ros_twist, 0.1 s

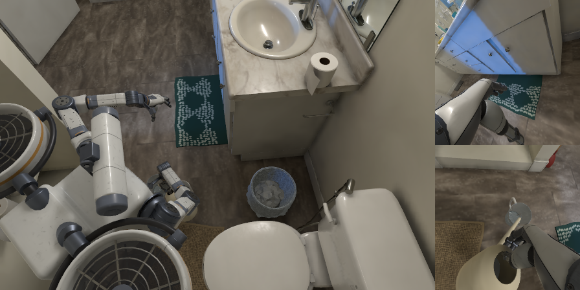R 204 78 292, -8 -55 -83, -8 83 -55, 2, tips 16 47 122, 22 64 125, 2 63 124, -13 57 120, -27 63 109. L 442 300 592, 0 0 -100, -100 0 0, 96, tips 15 12 123, 21 -106 124, 4 -106 125, -13 -107 122, -28 -104 102. Camera 33 -455 1645, 36 33 -87, 64 -77 -3

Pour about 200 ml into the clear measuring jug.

right_twist: {linear: {x: 0.000, y: 0.000, z: 0.000}, angular: {x: -0.04, y: 0.02, z: 0.00}}
right_gripper: {position: 0.000}
right_thumb: {thumb_x: 0.000, thumb_y: 0.000, thumb_z: 0.000}
right_index: {index_x: 0.000, index_y: 0.000, index_z: 0.000}
right_middle: {middle_x: 0.000, middle_y: 0.000, middle_z: 0.000}
right_ring: {ring_x: 0.000, ring_y: 0.000, ring_z: 0.000}
right_little: {little_x: 0.000, little_y: 0.000, little_z: 0.000}
left_twist: {linear: {x: 0.000, y: 0.000, z: 0.000}, angular: {x: 0.00, y: 0.00, z: 0.00}}
left_gripper: {position: 0.096}
left_thumb: {thumb_x: 0.000, thumb_y: 0.000, thumb_z: 0.000}
left_index: {index_x: 0.000, index_y: 0.000, index_z: 0.000}
left_middle: {middle_x: 0.000, middle_y: 0.000, middle_z: 0.000}
left_ring: {ring_x: 0.000, ring_y: 0.000, ring_z: 0.000}
left_little: {little_x: 0.000, little_y: 0.000, little_z: 0.000}
